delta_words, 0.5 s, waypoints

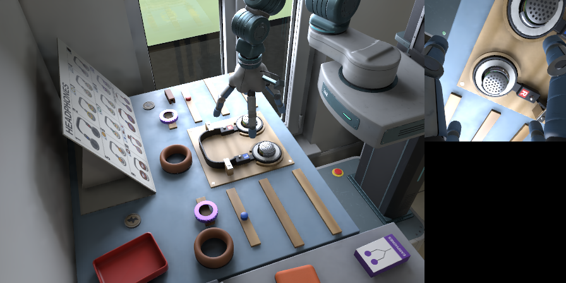R 68 706 842, 0 100 1, -100 0 -2, 160, tips 0 -94 158, 94 0 157, 0 93 157, -94 0 157. Camera 768, -4 70 71, 100 5 0

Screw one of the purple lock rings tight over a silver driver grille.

R left 28 up 2 near 70 ccw 14 close 33t500522500i478500500m500478500r522500501
